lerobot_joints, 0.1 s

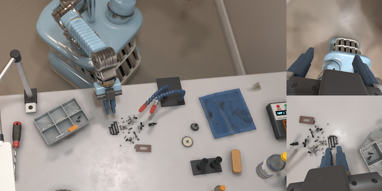R joints 6 6 -8 64 -28 76 17, 496 -512 116, 40 -30 -87, -60 -80 0, 13. L joints -26 10 -3 67 -19 110 18, 425 202 126, 0 0 -100, 0 -100 0, 94. Torso joints 186. Camera 825 -997 1429, -18 42 -89, 80 59 11
{"right_j1.pos": 5.8, "right_j2.pos": 5.7, "right_j3.pos": -8.5, "right_j4.pos": 64.1, "right_j5.pos": -28.1, "right_j6.pos": 75.6, "right_j7.pos": 17.0, "right_grip.pos": 14, "left_j1.pos": -26.4, "left_j2.pos": 10.0, "left_j3.pos": -3.4, "left_j4.pos": 67.4, "left_j5.pos": -19.0, "left_j6.pos": 109.7, "left_j7.pos": 17.7, "left_grip.pos": 100, "t1.pos": 185.7}

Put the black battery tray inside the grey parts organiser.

{"right_j1.pos": 6.5, "right_j2.pos": 5.7, "right_j3.pos": -8.9, "right_j4.pos": 66.1, "right_j5.pos": -27.8, "right_j6.pos": 73.4, "right_j7.pos": 17.1, "right_grip.pos": 14, "left_j1.pos": -26.4, "left_j2.pos": 10.0, "left_j3.pos": -3.4, "left_j4.pos": 67.4, "left_j5.pos": -19.0, "left_j6.pos": 109.7, "left_j7.pos": 17.7, "left_grip.pos": 100, "t1.pos": 185.7}
